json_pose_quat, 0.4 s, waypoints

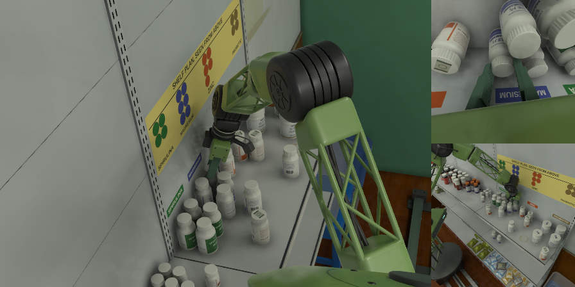R 892 96 85, 14 31 -94, -90 43 0, 36. Base. Camera -299 449 1145, 75 -24 -61, -38 -92 -11
{"arm": {"position": [0.892, 0.096, 0.085], "rotation": [0.146, -0.527, 0.832, 0.093], "gripper": 0.036}, "base": [0.000, 0.000, 0.000]}

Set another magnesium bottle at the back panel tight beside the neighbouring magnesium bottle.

{"arm": {"position": [0.892, 0.097, 0.100], "rotation": [0.149, -0.492, 0.853, 0.087], "gripper": 0.028}}
